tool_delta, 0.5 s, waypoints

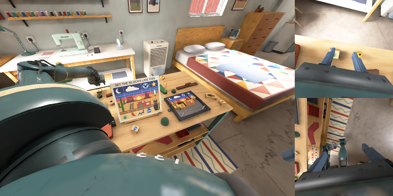R 375 251 33, 0 100 0, 77 0 -64, 110. L -394 491 678, -16 83 54, 95 -1 30, 54. Base. Head 40 44. Camera 571, 0 69 72, 100 0 0

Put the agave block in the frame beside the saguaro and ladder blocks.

R502501501500500500500 L500502500500500500500 B480509506
